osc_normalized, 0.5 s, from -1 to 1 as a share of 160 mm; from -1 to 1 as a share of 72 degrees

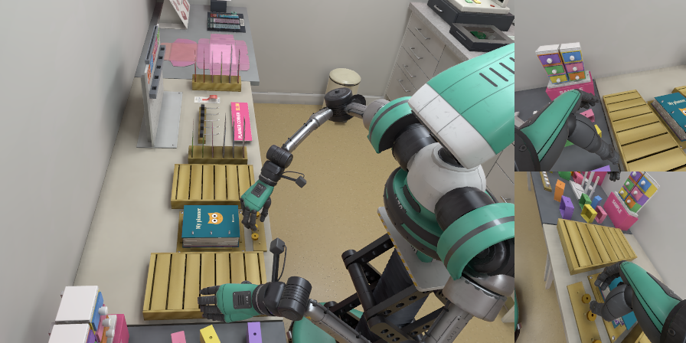R 417 -201 47, -6 2 -100, 79 61 -3, 29, tips 15 25 124, 24 69 125, 6 68 125, -10 40 66, -21 39 59. L 547 114 171, 1 -56 -83, -100 0 -1, 96, tips 15 12 123, 21 -106 124, 4 -106 125, -13 -107 122, -28 -104 102. Base. Camera 640 632 1001, -18 -73 -65, -98 16 9

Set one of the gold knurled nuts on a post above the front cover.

[0.000, -0.003, -0.231, -0.018, -0.033, 0.093, 0.41, 0.000, 0.000, 0.000, 0.000, 0.000, 0.000, 0.000, 0.000, 0.000, 0.000, 0.000, 0.000, 0.000, 0.000, 0.000, 0.000, 0.000, 0.000, 0.000, 0.000, 0.000, -1.00, 0.000, 0.000, 0.000, 0.000, 0.000, 0.000, 0.000, 0.000, 0.000, 0.000, 0.000, 0.000, 0.000, 0.000, 0.000, 0.000, 0.000, 0.000]
